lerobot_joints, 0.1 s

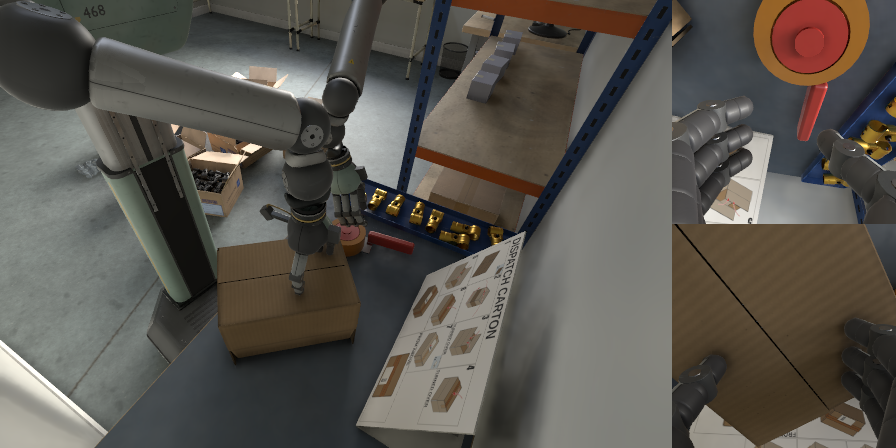R joints 86 0 -113 62 -67 8 42, 576 6 209, -2 2 -100, -37 93 2, 90, tips 0 -55 145, 23 53 146, 0 53 147, -23 54 147. L joints 78 42 -117 105 -52 -40 79, 520 244 150, 38 12 -92, -37 93 -3, 49, tips 0 35 145, 23 -32 147, 0 -32 146, -23 -32 147. Torso joints 926. Base. Camera 883 -298 776, -44 54 -72, 75 66 4
{"right_j1.pos": 85.9, "right_j2.pos": 0.5, "right_j3.pos": -113.1, "right_j4.pos": 62.2, "right_j5.pos": -67.0, "right_j6.pos": 8.4, "right_j7.pos": 42.4, "right_grip.pos": 71, "right_thumb_x.pos": 0.0, "right_thumb_y.pos": -54.7, "right_thumb_z.pos": 145.0, "right_index_x.pos": 23.0, "right_index_y.pos": 52.9, "right_index_z.pos": 146.4, "right_middle_x.pos": 0.0, "right_middle_y.pos": 52.6, "right_middle_z.pos": 146.5, "right_ring_x.pos": -23.0, "right_ring_y.pos": 53.5, "right_ring_z.pos": 146.5, "left_j1.pos": 78.4, "left_j2.pos": 41.8, "left_j3.pos": -117.2, "left_j4.pos": 105.0, "left_j5.pos": -51.7, "left_j6.pos": -39.7, "left_j7.pos": 79.4, "left_grip.pos": 39, "left_thumb_x.pos": 0.0, "left_thumb_y.pos": 35.1, "left_thumb_z.pos": 144.7, "left_index_x.pos": 23.0, "left_index_y.pos": -31.8, "left_index_z.pos": 146.6, "left_middle_x.pos": 0.0, "left_middle_y.pos": -31.8, "left_middle_z.pos": 146.3, "left_ring_x.pos": -23.0, "left_ring_y.pos": -32.2, "left_ring_z.pos": 146.5, "t1.pos": 925.9, "forward.pos": 0.0, "left.pos": 0.0, "turn_left.pos": 0.0}

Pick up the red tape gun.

{"right_j1.pos": 85.5, "right_j2.pos": 0.4, "right_j3.pos": -113.5, "right_j4.pos": 61.3, "right_j5.pos": -66.6, "right_j6.pos": 9.0, "right_j7.pos": 41.4, "right_grip.pos": 73, "right_thumb_x.pos": 0.0, "right_thumb_y.pos": -57.2, "right_thumb_z.pos": 145.0, "right_index_x.pos": 23.0, "right_index_y.pos": 53.2, "right_index_z.pos": 146.0, "right_middle_x.pos": 0.0, "right_middle_y.pos": 53.0, "right_middle_z.pos": 146.5, "right_ring_x.pos": -23.0, "right_ring_y.pos": 56.7, "right_ring_z.pos": 146.5, "left_j1.pos": 76.2, "left_j2.pos": 42.2, "left_j3.pos": -119.0, "left_j4.pos": 97.2, "left_j5.pos": -44.9, "left_j6.pos": -36.6, "left_j7.pos": 70.4, "left_grip.pos": 39, "left_thumb_x.pos": 0.0, "left_thumb_y.pos": 34.7, "left_thumb_z.pos": 144.6, "left_index_x.pos": 23.0, "left_index_y.pos": -32.9, "left_index_z.pos": 146.5, "left_middle_x.pos": 0.0, "left_middle_y.pos": -32.8, "left_middle_z.pos": 146.3, "left_ring_x.pos": -23.0, "left_ring_y.pos": -33.2, "left_ring_z.pos": 146.5, "t1.pos": 925.1, "forward.pos": -0.1, "left.pos": 0.1, "turn_left.pos": 0.0}
